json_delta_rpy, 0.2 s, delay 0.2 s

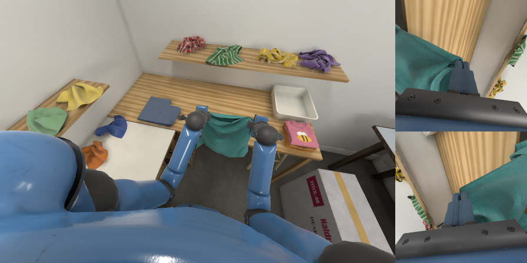R 593 -158 1076, 80 0 -60, -60 3 -80, 4. L 593 104 1076, 80 0 -60, 60 3 80, 2. Base. Camera 100 17 1611, 56 14 -82, 24 -97 0

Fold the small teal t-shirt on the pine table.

{"right": {"position": {"x": 14.9, "y": 10.3, "z": -9.9}, "rotation": {"roll": -0.1, "pitch": 0.3, "yaw": 0.2}, "grip": 0.05}, "left": {"position": {"x": 14.7, "y": 10.6, "z": -10.0}, "rotation": {"roll": 0.3, "pitch": 0.6, "yaw": 0.2}, "grip": 0.04}}
